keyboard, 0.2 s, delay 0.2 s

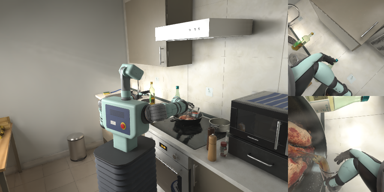R 414 610 1716, 67 73 -13, 47 -28 84, 57, tips 14 4 105, 17 74 107, 3 73 105. L 11 444 1771, 96 -17 -23, -23 7 -97, 81, tips 13 10 103, 18 -89 104, 3 -89 105. Base. Camera 741, -1 26 97, 100 5 0

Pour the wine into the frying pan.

R> a4 r3 w3 k3 l5 x15
